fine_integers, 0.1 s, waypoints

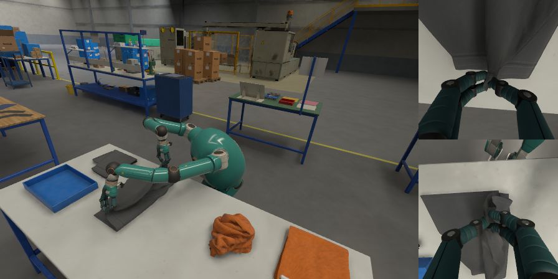R 392 9 155, 0 0 -100, -52 86 0, 0, tips 0 -5 141, 12 8 144, -12 7 144. L 758 198 77, 28 12 -95, -51 86 -4, 0, tips 0 8 142, 12 -9 144, -12 -8 144. Base. Camera 689 1124 909, -44 -78 -45, -88 48 5
39248,877,15535,-8411,30251,23,0,0,-491,14145,1152,795,14421,-1151,722,14441,75828,19795,7677,-7514,27318,598,0,0,752,14166,1152,-856,14433,-1151,-809,14398,0,0,0

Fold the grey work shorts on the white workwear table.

39272,835,15578,-8283,30276,3,0,0,1475,12931,1152,-1065,13505,-1151,-1015,13512,75900,19769,7634,-7537,27389,614,0,0,-1341,12923,1152,1020,13522,-1151,801,13565,18,50,0
